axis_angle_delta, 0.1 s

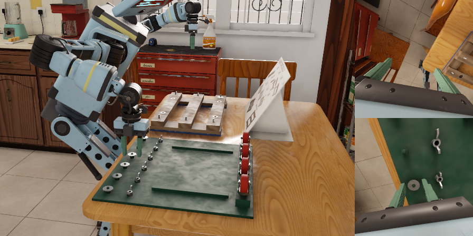R 189 -589 789, 0 0 -100, 98 -20 0, 42. L 448 377 1020, 1 0 -100, 0 -100 0, 110. Base. Camera 311 -1791 1338, 3 94 -33, 100 -2 2

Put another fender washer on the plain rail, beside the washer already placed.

right position: 0.0 0.0 0.0; rotation: 0.52 0.85 0.07 0.2; gripper: 2.3
left position: 0.0 0.0 0.0
